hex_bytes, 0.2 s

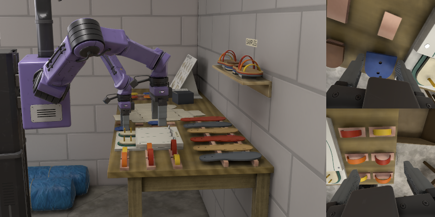R -16 348 1408, 0 100 0, 23 0 -97, 94. L -184 495 1867, 0 100 0, 23 0 -97, 68. Base. Camera 520, 0 21 98, 100 0 0

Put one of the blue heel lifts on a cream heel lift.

80080080080080080000080080080080080080045F800800800
